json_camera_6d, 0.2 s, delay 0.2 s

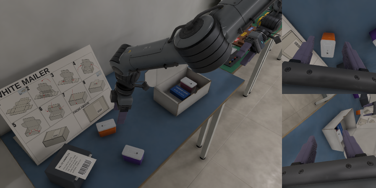R 468 -163 1044, -63 78 3, -57 -43 -70, 60. L -88 80 900, -21 75 63, 25 66 -70, 64. Base. Camera 1563, 0 -73 -68
{"right": {"position": [0.468, -0.163, 1.044], "rotation": [0.533, 0.458, -0.712, -0.567, -0.431, -0.702], "gripper": 0.060}, "left": {"position": [-0.088, 0.080, 0.900], "rotation": [0.944, -0.007, 0.329, 0.250, 0.665, -0.704], "gripper": 0.064}, "base": [0.000, 0.000, 0.000]}

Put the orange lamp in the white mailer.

{"right": {"position": [0.468, -0.163, 1.044], "rotation": [0.533, 0.457, -0.712, -0.567, -0.431, -0.702], "gripper": 0.060}, "left": {"position": [-0.135, 0.095, 0.890], "rotation": [0.904, -0.082, 0.420, 0.372, 0.635, -0.677], "gripper": 0.064}, "base": [0.000, 0.000, 0.000]}
